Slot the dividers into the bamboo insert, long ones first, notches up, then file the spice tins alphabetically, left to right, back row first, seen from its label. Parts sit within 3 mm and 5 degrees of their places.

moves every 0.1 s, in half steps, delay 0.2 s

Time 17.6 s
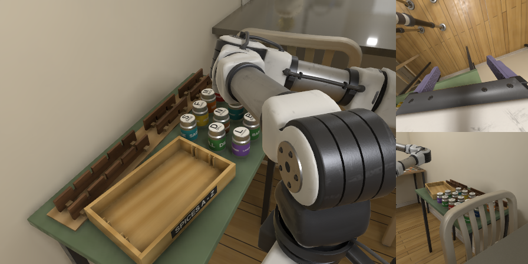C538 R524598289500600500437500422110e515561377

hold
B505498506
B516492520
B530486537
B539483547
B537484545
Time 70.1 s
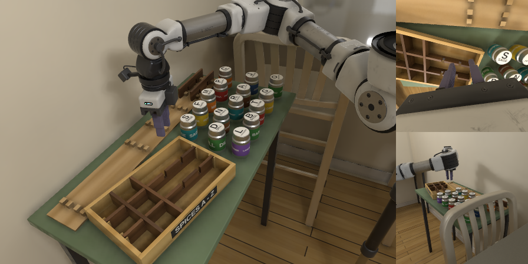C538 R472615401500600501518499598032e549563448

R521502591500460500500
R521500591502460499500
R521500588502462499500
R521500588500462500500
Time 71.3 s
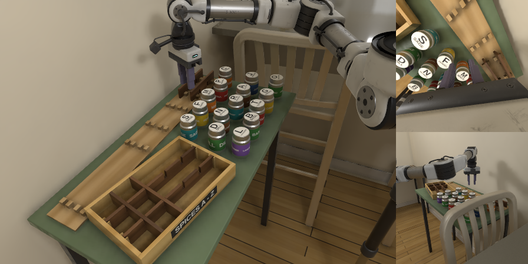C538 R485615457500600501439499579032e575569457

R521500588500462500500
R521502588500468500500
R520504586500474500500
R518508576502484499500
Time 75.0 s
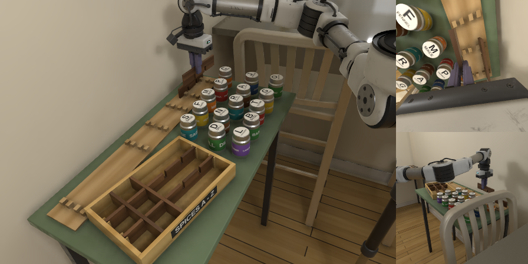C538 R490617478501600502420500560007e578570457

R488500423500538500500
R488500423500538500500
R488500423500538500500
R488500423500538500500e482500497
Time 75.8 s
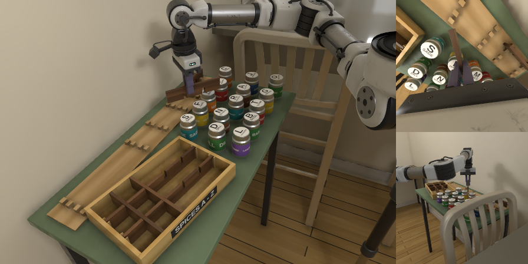C538 R486617445502600502464499593007e575569457

R488500423500538500500
R487500421500538500500
R488500423499540498500
R489500422499540498500
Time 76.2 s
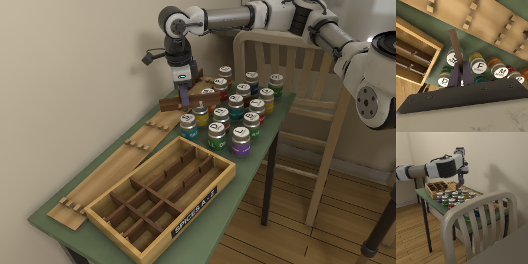C538 R483617429503600501491499600007e569568456

R488500423499538498500
R487500421500538500500
R487500421500538500500
R488500420500538500500
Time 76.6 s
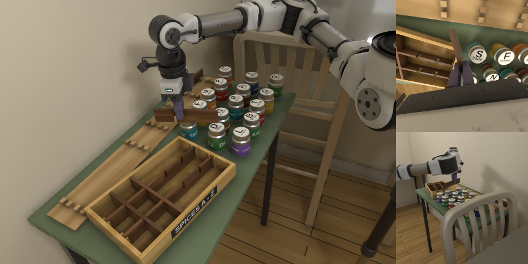C538 R481617413504600500519500598007e561565453

R487500421499538498500
R487500421499538498500
R488502420497536499500
R488512416498530501500e452504476
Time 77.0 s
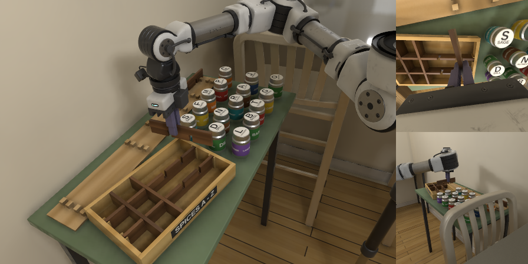C538 R478617396504600499546499589007e552562449

R487524419500524500500
R488538439
R492542465
R498536485498502501500
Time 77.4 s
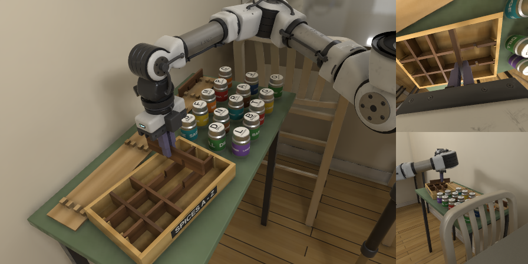C538 R476621379504600498563499578007e541562444

R500524496
R500512500
hold
hold
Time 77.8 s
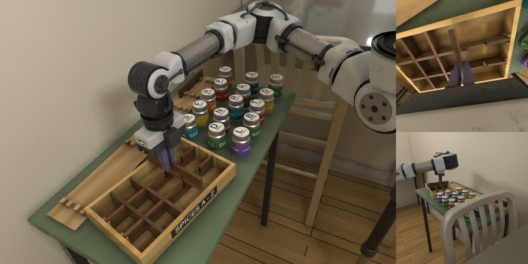C538 R475627377504600497564500577007e538565442

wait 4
R498500501
R495504503
R493506504
R495508503
R497508502
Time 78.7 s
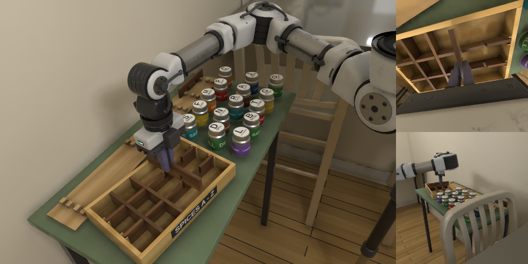C538 R475628377504600497563500577007e538566442

R497508502
R497506502
R498506504
hold
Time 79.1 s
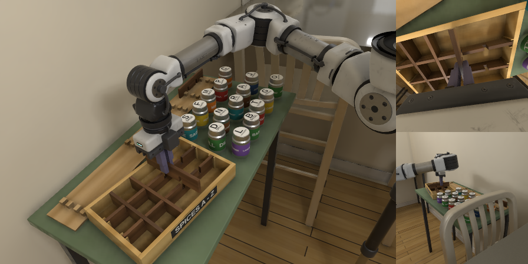C538 R474630377504600497563500577007e537567442

R498506501501500502500
R500506500505500504500
R500510500505500504500
R502510499502500503500
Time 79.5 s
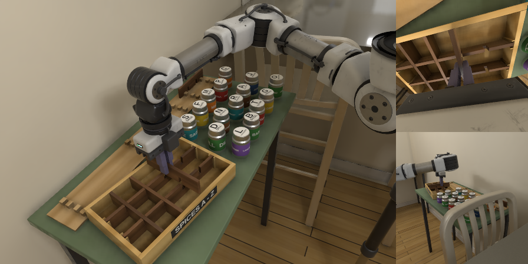C538 R474631378503600497563500577007e537567442

R502512499502500503500
R500512500
R499512498
R500512500
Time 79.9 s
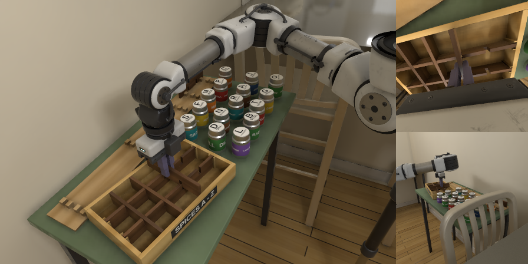C538 R474633378501600500563500577007e537567442

R500512500
R500510500
R500510500
R500512500
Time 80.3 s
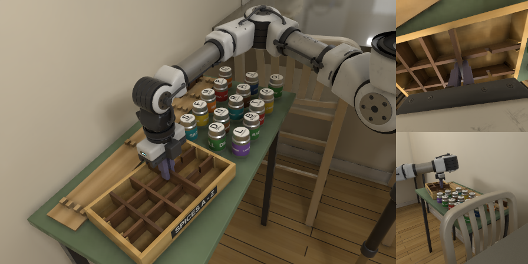C538 R474635378501600500563500577007e537568442

R500512500
R500512500
R500512500
R500512500
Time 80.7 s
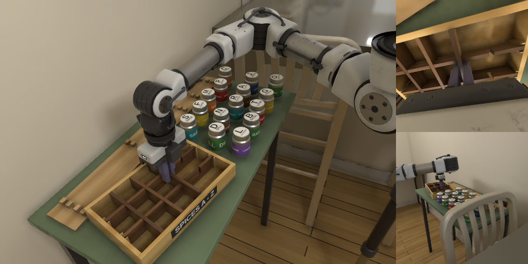C538 R474638378501600500563500577007e537569442

R500508500
hold
hold
R500500500500500500525
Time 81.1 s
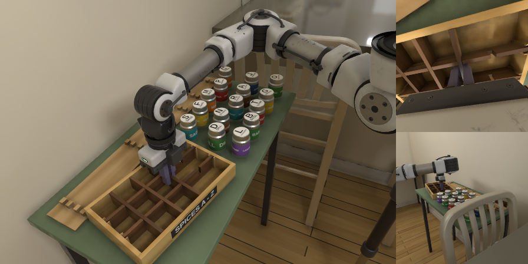C538 R474640378501600500563500577007e537570442

hold
hold
hold
hold
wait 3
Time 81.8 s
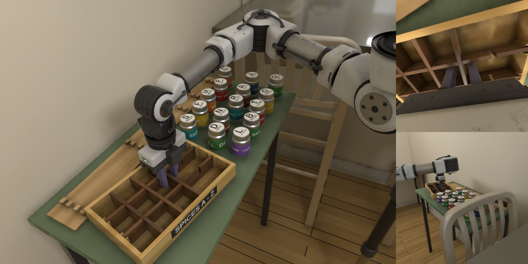C538 R474640378501600500563500577032e537570442

R500486500
R500468500
R500440507
R502422518499496498500
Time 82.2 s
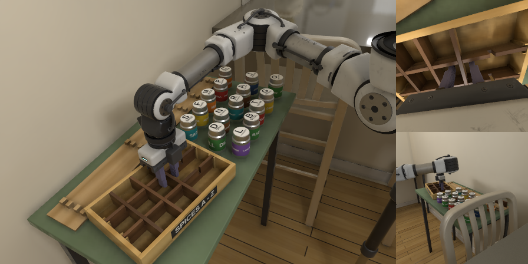C538 R474638378501600500563500577032e537570442

R504416540500486500500
R507426561500474500500
R507446576500466500500e545492524
R504466580499462498500
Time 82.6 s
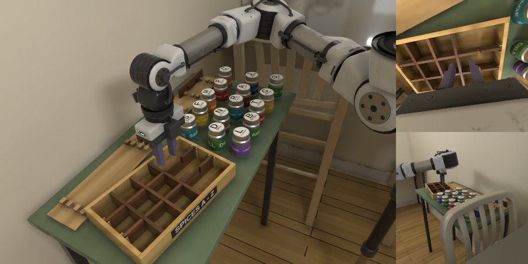C538 R474623383500600500558500581032e540563443

R506482581500462500500
R507490583502462499500
R508496585502462499500
R506498586500462500500
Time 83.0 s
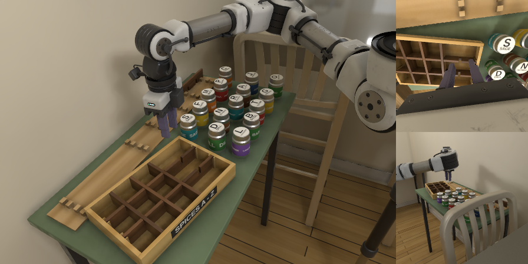C538 R475616400500600500534500594032e550562449

R506500586500462500500
R508500585500462500500
R507502583500462500500
R506502586500462500500
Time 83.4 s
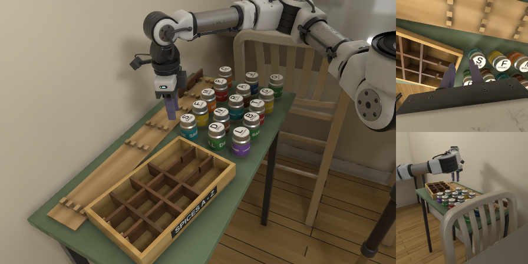C538 R476615418501600500507500600032e559564452

R506500586502462499500
R508500585502462499500
R507500583500462500500
R507500583500462500500
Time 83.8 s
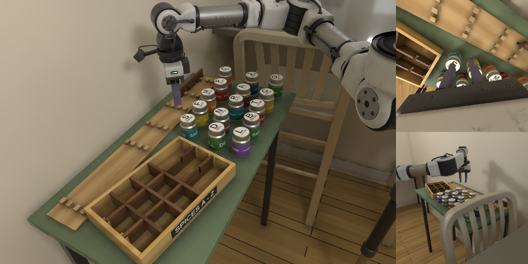C538 R478615435501600500480500598032e565566455

R506500586500462500500
R507500583500462500500
R507500583500462500500
R507500583500462500500
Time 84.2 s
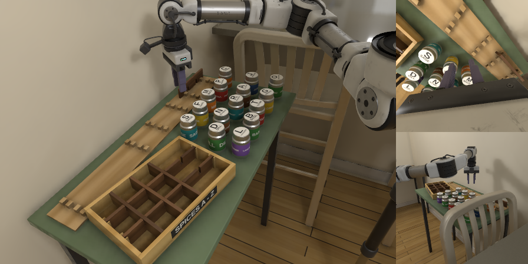C538 R479615453501600500454500589032e568568456

R506502586500462500500
R505502584500462500500
R507500583500462500500
R507500583503462501500
